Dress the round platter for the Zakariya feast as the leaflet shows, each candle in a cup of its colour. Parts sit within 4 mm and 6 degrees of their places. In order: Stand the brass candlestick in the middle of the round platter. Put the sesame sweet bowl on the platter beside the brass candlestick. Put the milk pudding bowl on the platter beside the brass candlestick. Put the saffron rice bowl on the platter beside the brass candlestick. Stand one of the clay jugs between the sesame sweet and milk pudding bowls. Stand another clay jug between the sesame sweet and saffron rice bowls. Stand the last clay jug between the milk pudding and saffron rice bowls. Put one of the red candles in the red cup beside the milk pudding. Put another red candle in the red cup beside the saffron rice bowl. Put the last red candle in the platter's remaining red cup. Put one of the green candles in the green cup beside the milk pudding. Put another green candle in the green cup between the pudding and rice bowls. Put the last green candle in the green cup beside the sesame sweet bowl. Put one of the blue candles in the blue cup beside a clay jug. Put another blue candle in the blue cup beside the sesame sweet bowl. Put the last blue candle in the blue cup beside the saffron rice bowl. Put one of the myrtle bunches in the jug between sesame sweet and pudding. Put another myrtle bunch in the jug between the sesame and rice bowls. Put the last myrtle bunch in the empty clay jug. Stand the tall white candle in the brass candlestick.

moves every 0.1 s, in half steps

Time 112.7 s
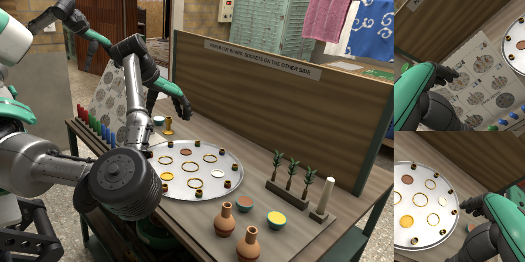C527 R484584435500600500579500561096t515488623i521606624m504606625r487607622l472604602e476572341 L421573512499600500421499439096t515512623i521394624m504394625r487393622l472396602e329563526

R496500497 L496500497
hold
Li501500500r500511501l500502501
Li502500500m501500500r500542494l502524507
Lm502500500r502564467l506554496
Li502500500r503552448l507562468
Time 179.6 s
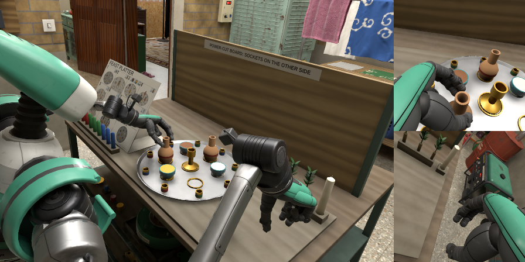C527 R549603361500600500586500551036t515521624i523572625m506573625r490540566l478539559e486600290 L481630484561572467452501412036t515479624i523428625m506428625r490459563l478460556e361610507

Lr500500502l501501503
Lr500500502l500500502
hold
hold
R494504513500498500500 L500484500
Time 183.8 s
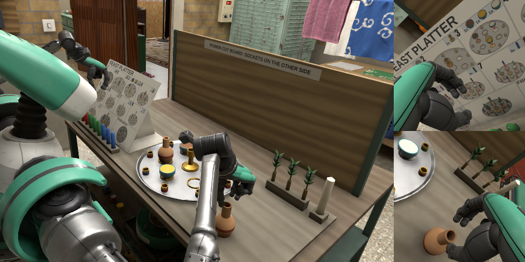C527 R530622400500600500572500569036t515521624i523572625m506573625r490540566l478539559e500597301 L406603542499600500433499426027t515474625i524432626m506432625r490460566l479461560e324594488

R498526498t500504500i500496500m500495500
R498532498t500504500i500496500m500495500
R498528500t500504500i500496500m500495500
R500518500t500503500i500496500m500495500
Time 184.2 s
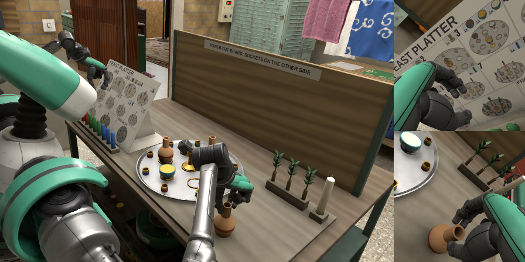C527 R530628400500600500572500569028t515525624i523569625m506568625r490540566l478539559e499597300 L406603542499600500433499426027t515474625i524432626m506432625r490460566l479461560e324594488

R500510500t500503500i500496500m500495500
Rt500503500i500496500m500495500
Rt500504500i500496500m500495500
Ri500496500m500500499
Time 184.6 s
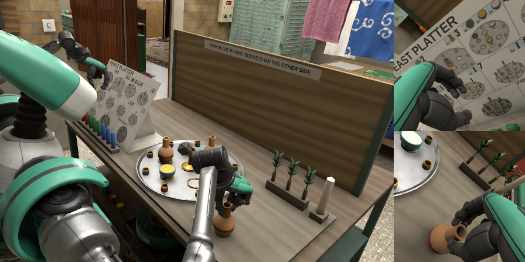C527 R530629400500600500572500569020t515528624i523563625m506563626r490540566l478539559e499597300 L406603542499600500433499426027t515474625i524432626m506432625r490460566l479461560e324594488

Rt500499500i500496500m500500499
Ri500495500
Rt501513496i499495498m500492497r500500499l501500499
Rt502527491i498490496m499487495r500500497l501500497
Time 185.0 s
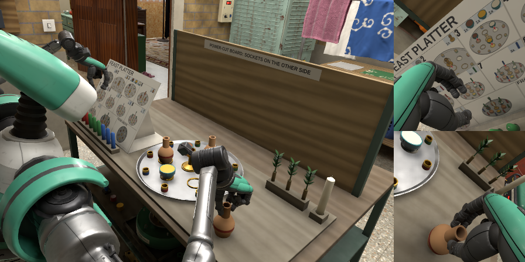C527 R530629400500600500572500569018t515528624i524560626m506562625r490540566l479539559e499597300 L406603542499600500433499426027t515474625i524432626m506432625r490460566l479461560e324594488

R498498500t502524492i499492496m499489496
R498484502t502520494i499492497m499490497r500500497
R496470510500498498500t502523492i499490496m500488495r500500497l501500498
R489464531t502525491i498489496m500487494l501500498
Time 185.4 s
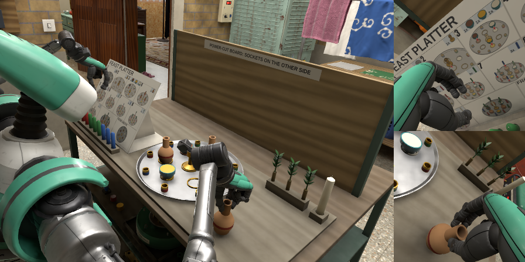C527 R529626401500600500572500569016t516530624i524560625m506562625r490540562l479539556e500597301 L406603542499600500433499426027t515474625i524432626m506432625r490460566l479461560e324594488

R479462553500496500500t502527490i498488496m500486494r500500497l500500498
R471468574500496500500t502530488i497487495m499484493r500500497l500500498e557486572
R465476587500494500500t503533485i497485494m499483491l500500498e555482582
R464480593500492500500t503534485m498482491r500501497l500501498
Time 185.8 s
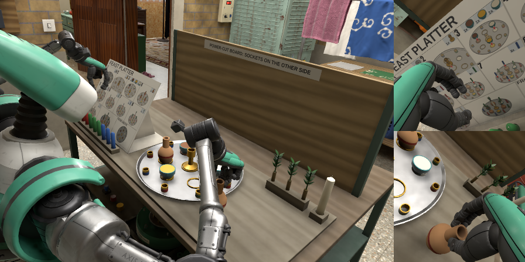C527 R524620416500600500570500572015t516531624i523560625m507562625r490540559l479539553e511595315 L406603542499600500433499426027t515474625i524432626m506432625r490460566l479461560e324594488

R462484593500492500500
R462486593500492500500l500501499
R462488591500494500500
R465496585502494500500i498484494m501482491r499501499l500501499
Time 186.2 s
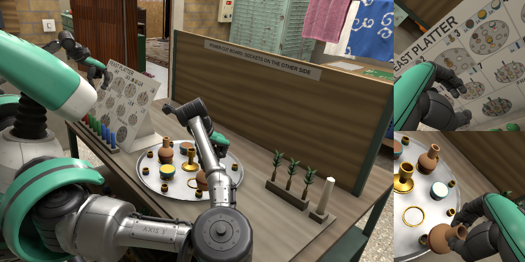C527 R517617434500600499566501575014t516531624i523560625m504561625r491541557l479541552e519591337 L406603542499600500433500426027t515474625i524432626m506432625r490460566l479461560e324594488

R469506578502494498500e509488577
R475522563
R482530546502498498500r500502499
R489534527502498500500
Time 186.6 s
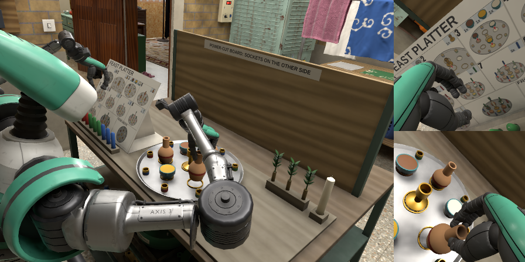C527 R510621450500600500563500577014t516531624i525559625m505561625r490542556l478541551e521591351 L406603542499600500433499426027t515474625i524432626m506432625r490460566l479461560e324594488

R494530511
R498518502
hold
R500498498
